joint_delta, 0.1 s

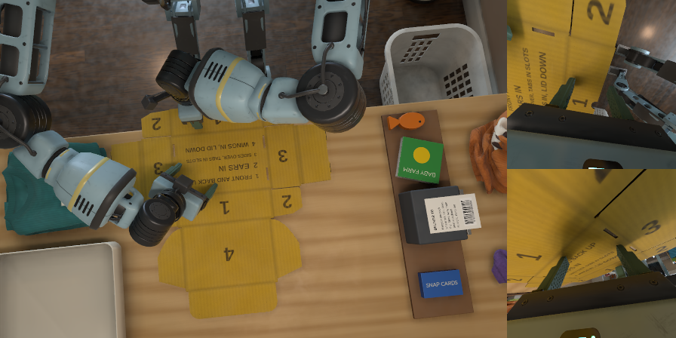R joints 93 24 -89 75 108 -83 81, 451 -73 19, -49 31 -81, -56 -83 2, 89. L joints 112 -5 -115 111 -105 71 -148, 287 -60 19, 6 2 -100, -100 -3 -6, 60. Torso joints 425. Base. Camera 578 54 942, -15 1 -99, 8 100 0

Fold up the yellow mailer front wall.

R489492496487492507493501 L491499489491486492500500 B500500500
